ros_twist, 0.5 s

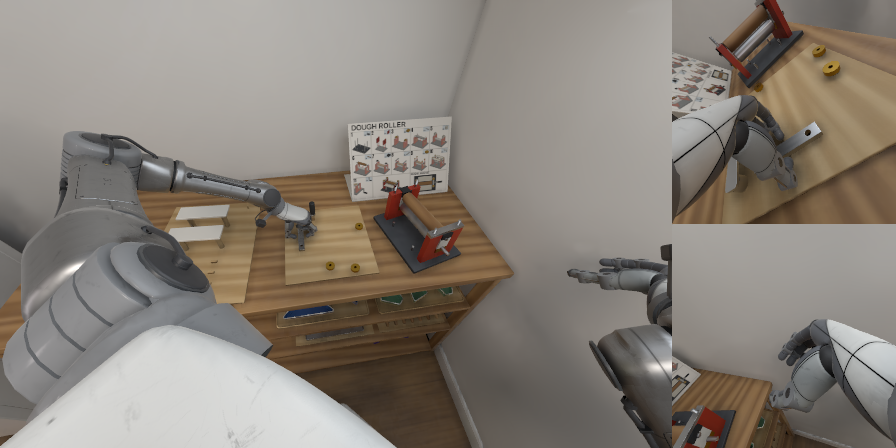R 587 -186 308, 50 50 -70, 70 -71 -1, 50, tips 13 18 134, 25 84 135, 6 84 136, -11 84 132. L 502 483 12, 0 0 -100, -70 71 0, 18, tips 16 -27 122, 17 -75 123, 7 -47 80, -11 -43 71. Base. Head 36 47. Camera 119 49 689, 55 40 -73, 59 -81 0

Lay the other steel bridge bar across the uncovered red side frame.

right_twist: {linear: {x: 0.000, y: 0.000, z: 0.000}, angular: {x: 0.00, y: 0.00, z: 0.00}}
right_gripper: {position: 0.050}
right_thumb: {thumb_x: 0.000, thumb_y: 0.000, thumb_z: 0.000}
right_index: {index_x: 0.000, index_y: 0.000, index_z: 0.000}
right_middle: {middle_x: 0.000, middle_y: 0.000, middle_z: 0.000}
right_ring: {ring_x: 0.000, ring_y: 0.000, ring_z: 0.000}
left_twist: {linear: {x: 0.000, y: 0.001, z: -0.004}, angular: {x: 0.00, y: 0.00, z: 0.00}}
left_gripper: {position: 0.009}
left_thumb: {thumb_x: 0.003, thumb_y: -0.014, thumb_z: 0.000}
left_index: {index_x: 0.003, index_y: 0.012, index_z: 0.001}
left_middle: {middle_x: 0.000, middle_y: 0.000, middle_z: 0.000}
left_ring: {ring_x: 0.000, ring_y: 0.000, ring_z: 0.000}
cmd_vel: {linear: {x: 0.000, y: 0.000}, angular: {z: 0.000}}
head: {pan: 0.00, tilt: 0.00}
